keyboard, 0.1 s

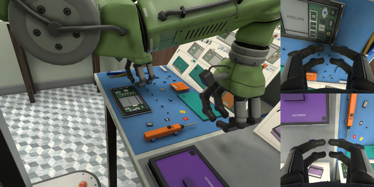R 199 264 321, 0 100 0, -38 0 92, 6, tips 18 -11 131, 18 11 131, -18 11 130, -18 -11 131. L 17 327 601, 7 100 5, -53 0 85, 14, tips 19 15 131, 18 -14 131, -18 -15 131, -18 14 131. Base. Camera 350, 3 53 85, 100 -6 0

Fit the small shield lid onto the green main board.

R> d1 L> d15 w10 k1 q6 j2 z2
